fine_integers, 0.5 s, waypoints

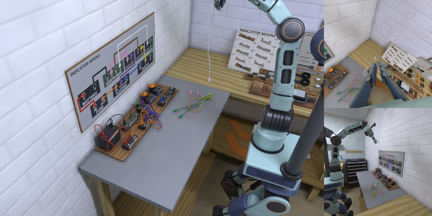R 408 -365 585, 12 -70 -70, -67 -58 46, 11. Base. Camera 147 967 1009, 31 -71 -63, -92 -40 0
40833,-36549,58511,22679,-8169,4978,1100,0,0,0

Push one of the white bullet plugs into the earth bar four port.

40595,-37495,62465,20802,-8850,5452,0,12,-82,1
